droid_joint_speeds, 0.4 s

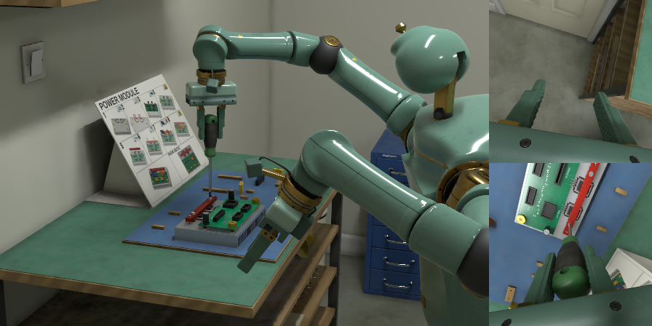R joints 145 33 -122 67 -98 115 -120, 628 -286 220, 2 -1 -100, 95 32 1, 33. L joints 130 83 -89 126 -121 94 5, 516 348 182, 54 -11 -83, -21 -98 -1, 60. Torso joints 162. Camera 491 1568 702, 3 -96 -29, -100 -3 1

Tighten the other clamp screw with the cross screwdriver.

[-0.03, -0.04, 0.03, -0.08, -0.05, 0.09, 1.35, 0.82, 0.00, 0.00, 0.00, 0.00, 0.00, 0.00, 0.00, 0.45, 0.000]
